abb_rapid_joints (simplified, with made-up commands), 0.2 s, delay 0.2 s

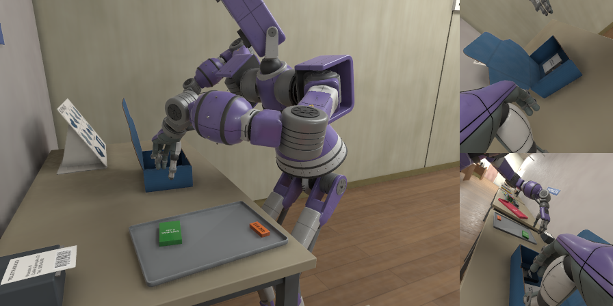R joints 83 142 -91 125 -8 57 65, 197 -382 972, 22 27 -94, 60 72 35, 34, tips 15 22 124, 23 71 125, 6 71 125, -10 40 66. L joints 106 35 -76 104 93 -60 -35, 487 -19 937, 17 -6 -98, 11 99 -4, 71, tips 15 -4 125, 24 -90 126, 7 -89 126, -10 -40 66. Torso joints 387. Base. Camera 832 754 1230, -57 -77 -29, -80 60 -1
T_ROB_R: MoveAbsJ [82.8,142.0,-91.4,125.4,-7.5,57.0,65.3], v10, fine, tool0;
T_ROB_R: g_MoveTo 33.7;
T_ROB_R: Set_thumb [15.2,22.3,124.4];
T_ROB_R: Set_index [23.3,70.8,125.1];
T_ROB_R: Set_middle [6.3,71.1,125.1];
T_ROB_R: Set_ring [-10.0,40.3,65.8];
T_ROB_L: MoveAbsJ [105.7,34.6,-75.9,103.6,92.7,-59.9,-35.2], v10, fine, tool0;
T_ROB_L: g_MoveTo 70.8;
T_ROB_L: Set_thumb [15.0,-3.7,124.6];
T_ROB_L: Set_index [23.8,-89.7,125.7];
T_ROB_L: Set_middle [6.6,-89.4,125.6];
T_ROB_L: Set_ring [-9.8,-40.1,65.8];
Set_torso [386.6];
Set_base [0.0,0.0,0.0];

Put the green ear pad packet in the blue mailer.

T_ROB_R: g_MoveTo 33.9;
T_ROB_R: Set_thumb [15.3,22.0,124.4];
T_ROB_R: Set_index [23.3,70.6,125.1];
T_ROB_R: Set_middle [6.3,70.3,125.0];
T_ROB_R: Set_ring [-10.2,40.1,65.5];
T_ROB_L: MoveAbsJ [104.9,41.7,-75.8,108.8,84.1,-56.9,-16.2], v150, fine, tool0;
T_ROB_L: g_MoveTo 71.0;
T_ROB_L: Set_thumb [15.1,-4.2,124.6];
T_ROB_L: Set_index [23.8,-89.9,125.7];
T_ROB_L: Set_middle [6.5,-89.6,125.6];
T_ROB_L: Set_ring [-9.9,-40.8,65.2];
Set_base [-0.3,-0.1,0.0];
